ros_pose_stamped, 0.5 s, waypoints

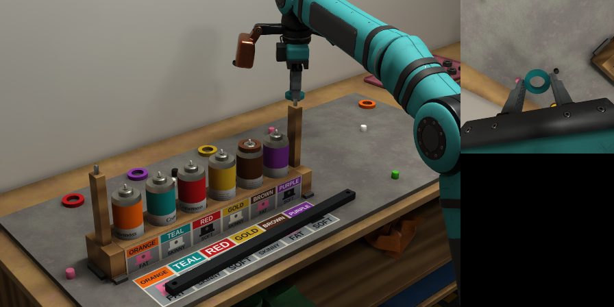R 729 -434 154, 0 0 -100, -54 84 0, 44. Base. Camera 29 897 738, 49 -75 -44, -84 -55 -1
pose: {position: {x: 0.7289, y: -0.4342, z: 0.1541}, orientation: {x: 0.281, y: -0.960, z: 0.001, w: 0.002}}
gripper: {position: 0.0436}
base: {forward: 0.0000, left: 0.0000, turn_left: 0.000}

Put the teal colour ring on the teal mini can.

pose: {position: {x: 0.7308, y: -0.2208, z: 0.1772}, orientation: {x: 0.281, y: -0.960, z: -0.001, w: 0.000}}
gripper: {position: 0.0337}
